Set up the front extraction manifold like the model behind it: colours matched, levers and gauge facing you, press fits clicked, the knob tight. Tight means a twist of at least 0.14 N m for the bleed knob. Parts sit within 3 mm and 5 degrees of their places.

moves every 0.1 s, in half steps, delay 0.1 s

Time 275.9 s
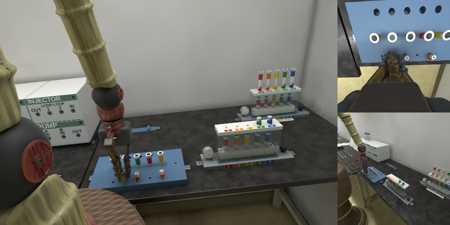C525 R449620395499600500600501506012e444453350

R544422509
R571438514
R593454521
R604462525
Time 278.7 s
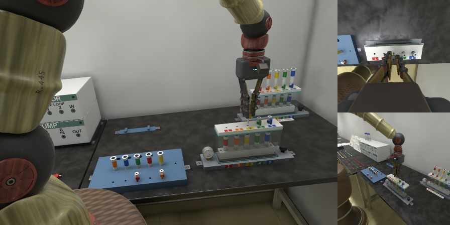C525 R558588421499600500600501506011e493466358

hold
hold
R498494498
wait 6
R499500496
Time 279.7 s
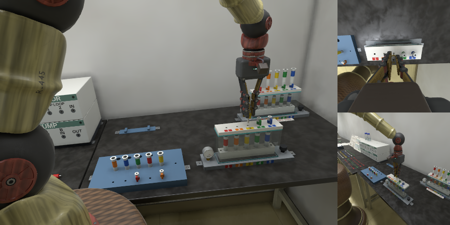C525 R558588421499600500600501506011e493466358

R499504496
R498506498
R498506498
R498508498
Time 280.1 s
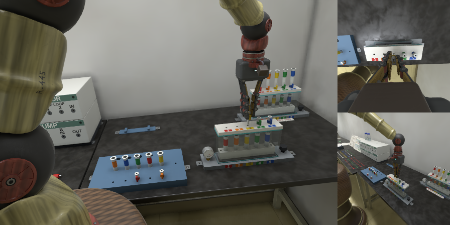C525 R558590421499600500600501506011e493467359

R499508496
hold
hold
hold
